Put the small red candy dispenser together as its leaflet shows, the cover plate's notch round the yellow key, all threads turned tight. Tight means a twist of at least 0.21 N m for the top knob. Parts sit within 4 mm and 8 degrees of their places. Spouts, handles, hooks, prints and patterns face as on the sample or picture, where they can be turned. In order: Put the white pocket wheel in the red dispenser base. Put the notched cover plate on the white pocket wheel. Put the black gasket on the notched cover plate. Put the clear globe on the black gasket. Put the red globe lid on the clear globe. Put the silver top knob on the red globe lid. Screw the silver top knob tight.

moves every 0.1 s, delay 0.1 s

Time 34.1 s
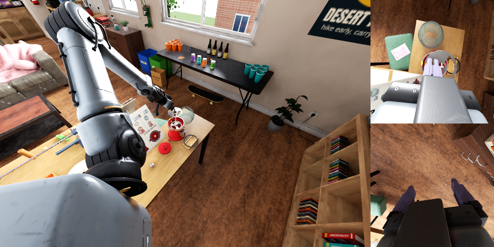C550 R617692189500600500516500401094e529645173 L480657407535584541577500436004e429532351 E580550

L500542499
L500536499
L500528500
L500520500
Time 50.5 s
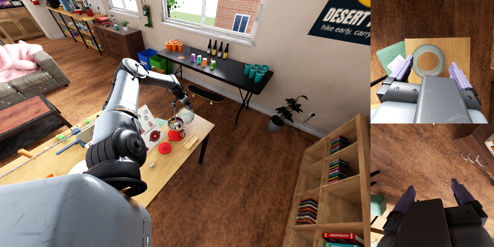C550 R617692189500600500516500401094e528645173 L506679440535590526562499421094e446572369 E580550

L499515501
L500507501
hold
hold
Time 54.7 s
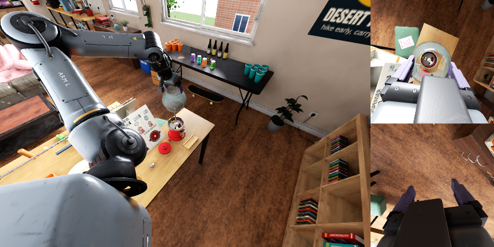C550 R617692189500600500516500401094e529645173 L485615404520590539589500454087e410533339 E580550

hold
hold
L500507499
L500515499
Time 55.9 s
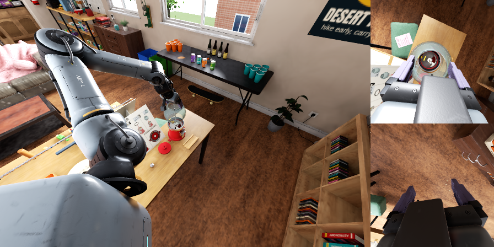C550 R617692189500600500516500401094e529645173 L485644403520590539589500454087e413543348 E580550

L499519500
L499513500
L500506500
hold
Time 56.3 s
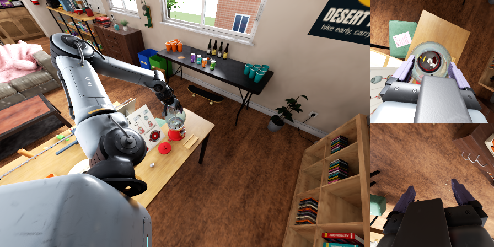C550 R617692189500600500516500401094e529645173 L485654403520590539589500454087e415547352 E580550

hold
hold
L500500500
L500503500
L500505500
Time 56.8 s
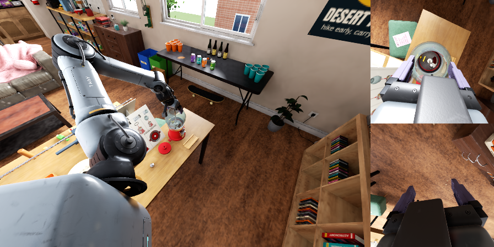C550 R617692189500600500516500401094e529645173 L485654403520590539589500454087e415547352 E580550

L500505500
L500504500
L500504500
L500503500
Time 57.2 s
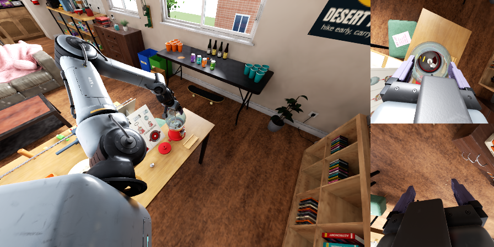C550 R617692189500600500516500401094e529645173 L485657403520590539589500454087e416548353 E580550

hold
L500501501500500500510
hold
L500500500
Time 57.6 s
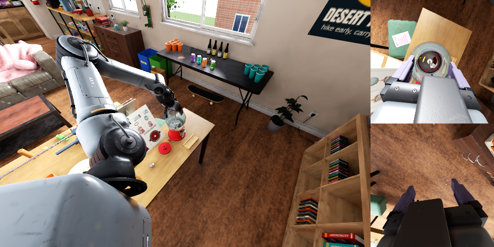C550 R617692189500600500516500401094e529645173 L485658403520590539589500454087e416548353 E580550

hold
hold
hold
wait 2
L498493497
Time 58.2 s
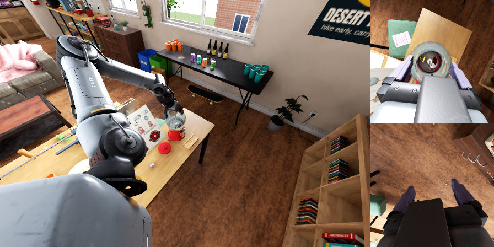C550 R617692189500600500516500401094e529645173 L485658403520590539589500454094e416549353 E580550

L496485493
L493478487
L490478482499500500460
L486498477498500501460
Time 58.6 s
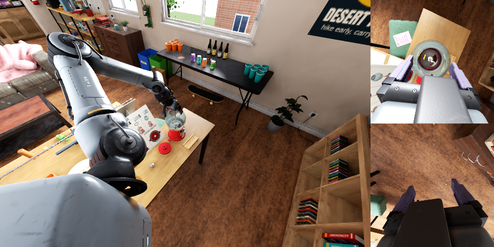C550 R617692189500600500516500401094e529645173 L483652400520590539589500454094e413545349 E580550

L483521473496500502460
L481534470496500502500
L481537471496500502469
L481537471496500502500
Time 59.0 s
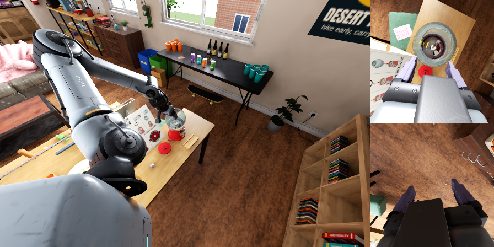C550 R617692189500600500516500401094e529645173 L476657389518592535589500454069e410543346 E580550

L481537471495500502500
L482539474495500502500
L484541477496500502500
L487544481496500502500e511523517
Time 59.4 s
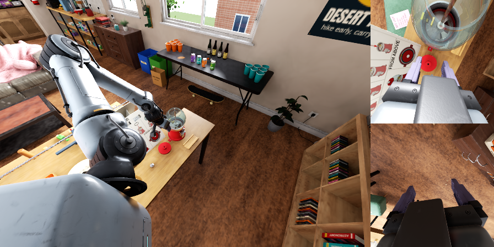C550 R617692189500600500516500401094e529645173 L468674376515595529589500454052e412548350 E580550

L490546484496500502500e515529519
L493546489497500502500
L496544494497500502500
L498538498497500501500
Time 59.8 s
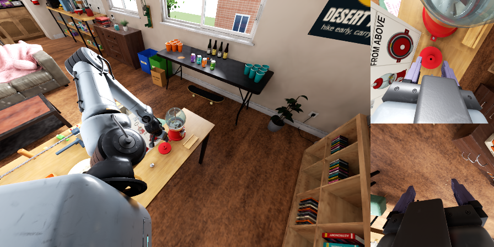C550 R617692189500600500516500401094e529645173 L463694370512596524589500454052e419559358 E580550

L499531499498500501500
L500522500499500501500
L500514500
L499507500499500500500
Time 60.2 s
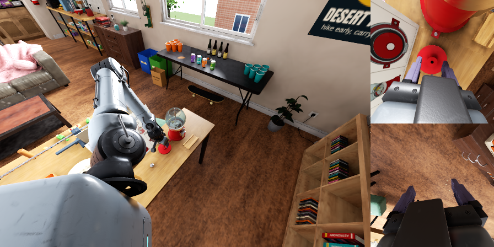C550 R617692189500600500516500401094e529645173 L463708369511597521589500454052e429569364 E580550

hold
hold
hold
L501507499e511504504
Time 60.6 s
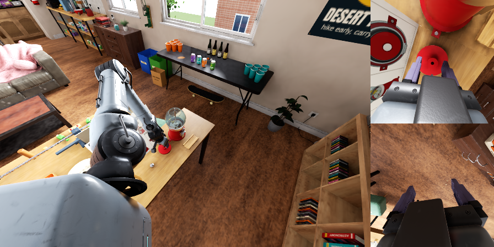C550 R617692189500600500516500401094e529645173 L462710369511597520589500454052e431570365 E580550

L502514499e519510507
L502515499e519511506
L501512499
L500507500
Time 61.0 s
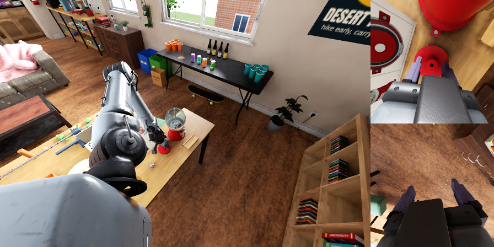C550 R617691189500600500516500401094e529644173 L463715369511597520589500454052e437573367 E580550

hold
hold
L500500500500500500472
hold
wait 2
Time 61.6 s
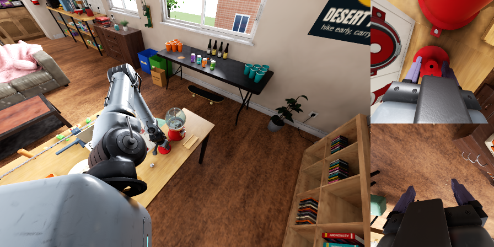C550 R617692189500600500516500401094e529645173 L463717368511597520589500454052e438575367 E580550

hold
hold
hold
hold
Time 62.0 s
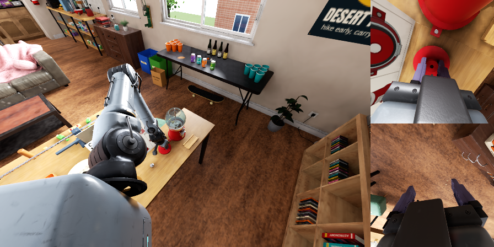C550 R617692189500600500516500401094e529645173 L463717368511597520589500454031e438575367 E580550

hold
L500500500500500500490
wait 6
L500491500
L500481501
L500471502
L501463502
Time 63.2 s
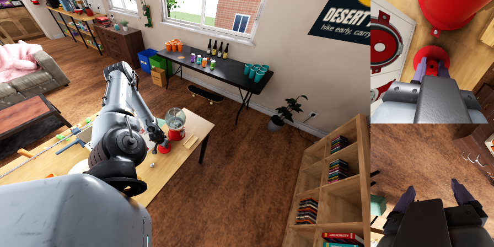C551 R617692189500600500516500401094e528645173 L463713369511597520589500454030e435572366 E580550

L502456503
L503452504
L503450505
L503449505
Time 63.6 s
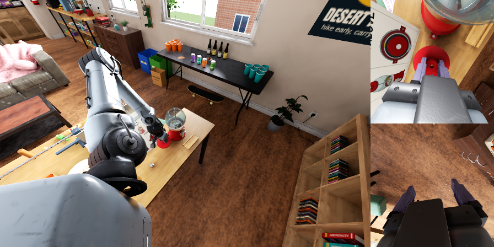C550 R617692189500600500516500401094e529645173 L464694370511597520589500454030e424557360 E580550

L503449505e477468474
L504449506
L505450509
L507451512
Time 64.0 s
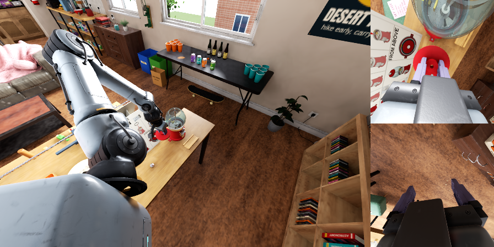C550 R617692189500600500516500401094e529645173 L465671372511597520589500454030e414543349 E580550

L510453515
L512455518
L515459524
L518465530
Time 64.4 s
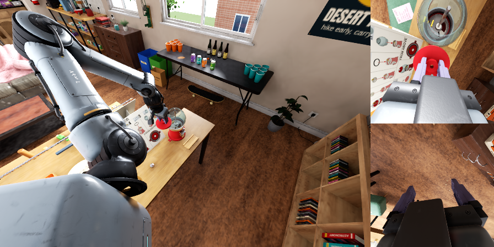C550 R617692189500600500516500401094e529645173 L469650378511597520589500454030e412532340 E580550

L521478535
L523491536
L521499533
L518503528
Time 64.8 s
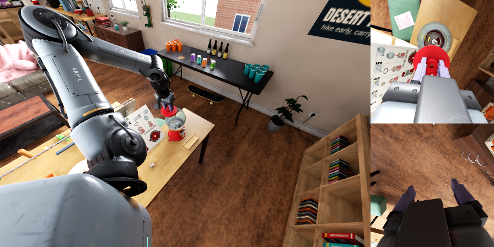C550 R617692189500600500516500401094e529645173 L478640393510598519589500454030e418532345 E580550

L512503521
L508502514
L504501507
hold
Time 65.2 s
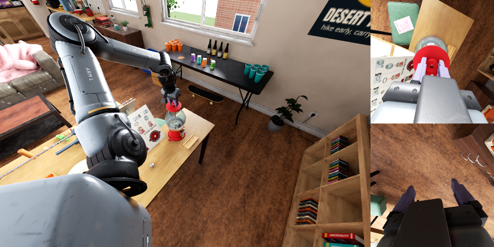C550 R617692189500600500516500401094e528645173 L484641402510598519589500454030e424536351 E580550

hold
hold
L500507500
L500513500499500501500
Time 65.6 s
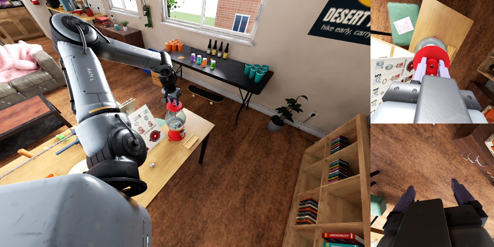C550 R617692189500600500516500401094e529645173 L485641403511597520589500454030e424536351 E580550

L500514499
L500512500
L500511500
L499510500
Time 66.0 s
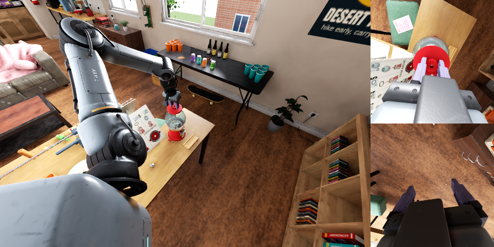C550 R617692189500600500516500401094e529645173 L485647403510598519589500454030e426539354 E580550

L500511500
L500512500
L500508500
hold
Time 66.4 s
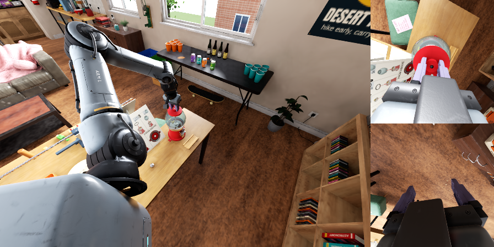C550 R617692189500600500516500401094e529645173 L485652402510598519589500454030e427541355 E580550

hold
hold
L500502499
L500504499500500499500
L500505499
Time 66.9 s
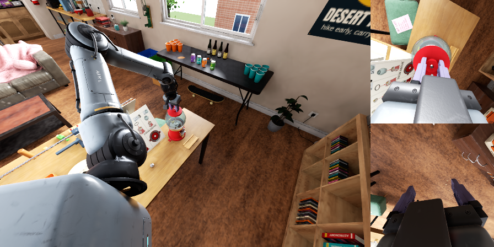C550 R617692189500600500516500401094e529645173 L484653402510598519589500454030e427541356 E580550

L500505499
hold
L500501500499500500515
hold
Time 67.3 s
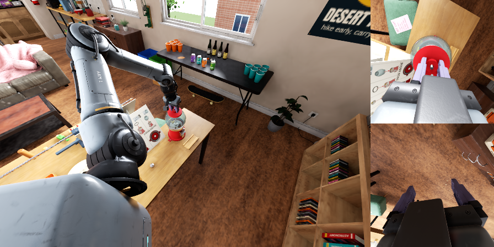C550 R617692189500600500516500401094e529645173 L484655402511598519589499454030e427542356 E580550

hold
hold
hold
hold
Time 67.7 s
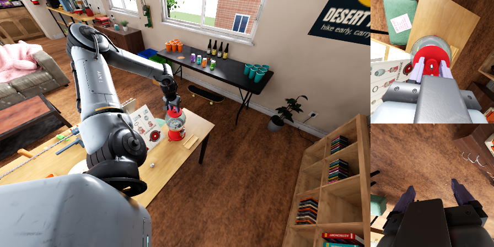C550 R617692189500600500516500401094e529645173 L484655402511598518589499454045e427542356 E580550

hold
hold
L499492498
L497485495
L492488486500501501500
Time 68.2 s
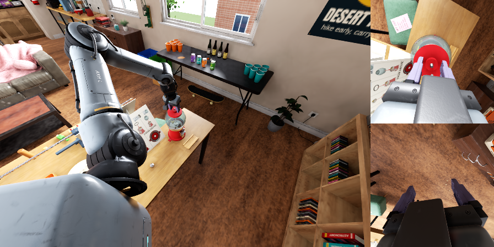C550 R617692189500600500516500401094e528645173 L484652402511598518589499454045e426542355 E580550

L486496475499501501503
L481510467498501501500
L479522464497501501500
L478527463497502502500
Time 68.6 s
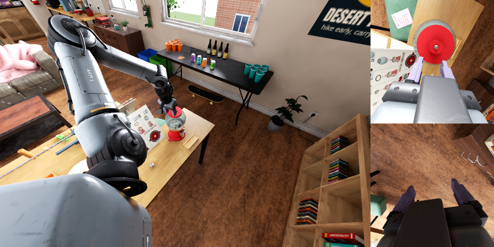C550 R617692189500600500516500401094e529645173 L477654390509598516588500452045e421537350 E580550

L478527463497502502500
L478527462497501501500
L478527462497501501500
L477527463497502502500
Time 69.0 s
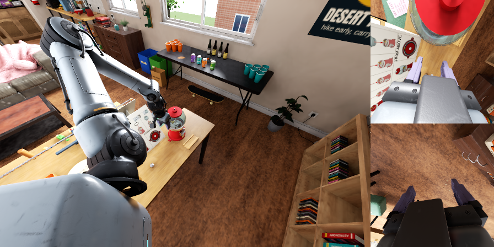C550 R617692189500600500516500401094e529645173 L467666374507599512587500451048e419538349 E580550

L478527463497502502500
L478527462497501502500
L477527462497501502500
L478527463497502501500
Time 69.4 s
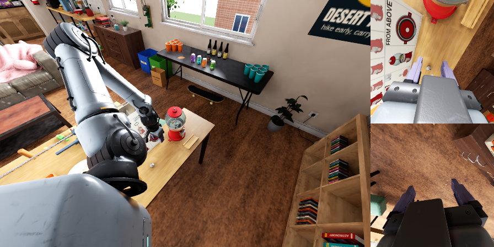C550 R617692189500600500516500401094e529645173 L457678358504600508586500449048e419541351 E580550

L478527464497502501500
L479530465498501502500
L481533468498501502500
L485537474497502501500
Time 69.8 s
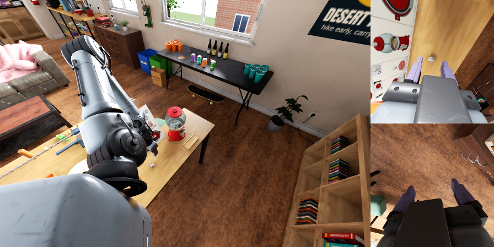C550 R617692189500600500516500401094e529645173 L448691342502600504585500447048e422549356 E580550

L489539481497502501500
L493536489e530538519
L496530494499500501500e531533515
L498522496499500501500e521524509
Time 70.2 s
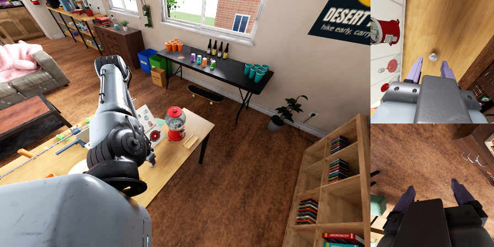C550 R617692189500600500516500401094e529645173 L443707335501600501584500445048e432565365 E580550

L500515498e512515505
Le507507502
L500502500
L500500501
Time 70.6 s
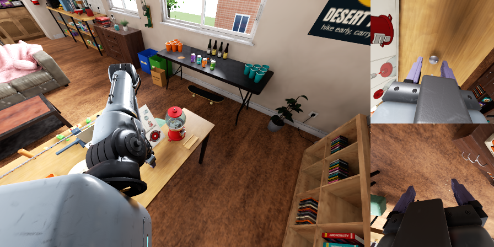C550 R617692189500600500516500401094e529645173 L443712334500600500584500445048e439573367 E580550

hold
L500500500
L502505499500498500500
L503509498500496500500
L503512498500497500500
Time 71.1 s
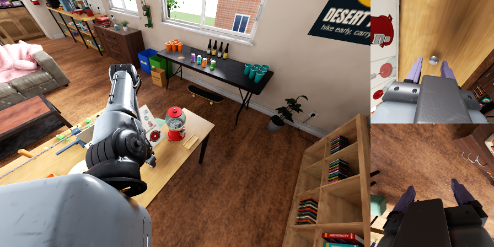C550 R617692189500600500516500401094e529645173 L443713334500600500584500446048e440574368 E580550

L501513499500498500500
L500512500
L500509500
hold
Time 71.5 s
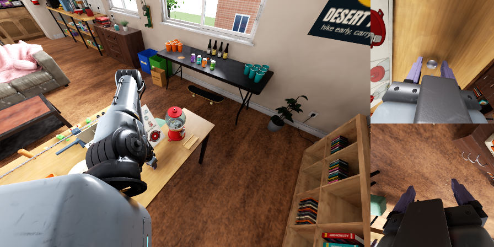C550 R617692189500600500516500401094e528645173 L444719333500600500586500449048e443580368 E580550

L500501500
L500500500500500500470
hold
hold
hold
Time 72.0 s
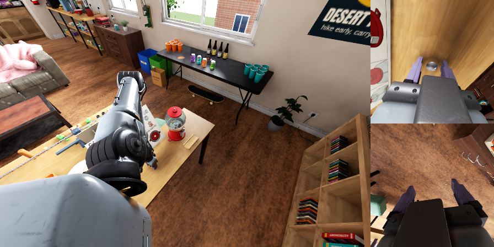C550 R617692189500600500516500401094e528645173 L444720333500600500586500449048e443581368 E580550

hold
hold
hold
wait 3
L500491501
